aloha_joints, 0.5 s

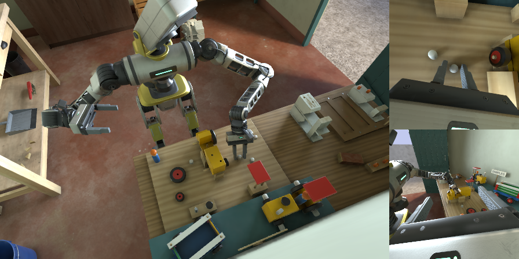R joints -15 47 53 132 -42 76 -50, 276 -247 308, 32 94 -7, 93 -30 21, 110. L joints 44 57 -56 119 -136 69 44, 482 212 35, 56 -14 -82, -23 -97 1, 32. Torso joints 369. Base. Camera 809 -86 918, -52 15 -84, 34 94 -5
[0.773, 0.989, -0.971, 2.082, -2.382, 1.212, 0.763, 0.29, -0.267, 0.815, 0.925, 2.310, -0.727, 1.325, -0.877, 1.00, 0.369, 0.000, 0.000, 0.000]

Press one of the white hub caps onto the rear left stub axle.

[0.782, 0.994, -0.959, 2.098, -2.363, 1.233, 0.781, 0.08, -0.267, 0.815, 0.925, 2.310, -0.727, 1.326, -0.877, 1.00, 0.369, 0.000, 0.000, 0.000]
